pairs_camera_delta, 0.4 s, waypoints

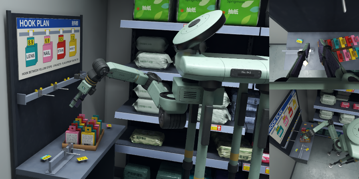R -313 71 1552, -60 74 32, 25 -20 95, 26. Base. Camera 720, 5 -97 -23

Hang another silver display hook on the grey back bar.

position x=+19 y=+143 z=-39 rotation rx=+0.1 ry=+0.1 rz=-0.5 | base forward=+0 left=+0 turn_left=+0.0
